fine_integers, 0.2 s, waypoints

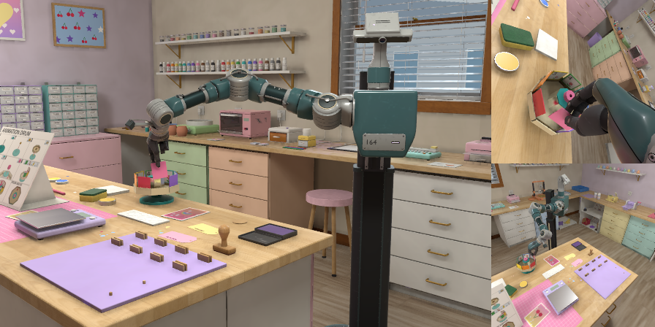R 100 -770 160, -12 8 -99, -83 -56 5, 0, tips 15 41 125, 23 54 125, 6 52 126, -10 43 56, -22 42 50. Base. Camera 1809 -99 459, -97 -20 -16, -20 98 0
9984,-77030,16019,-27497,14684,2290,0,1494,4078,12456,2343,5373,12493,613,5191,12579,-1032,4321,5596,-2193,4177,5047,0,0,0

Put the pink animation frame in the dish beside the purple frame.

10169,-77064,13838,-27941,13834,2124,0,1522,5589,11875,2242,4640,12258,539,4325,12116,-1069,4270,5574,-2119,4098,5116,1,1,-1
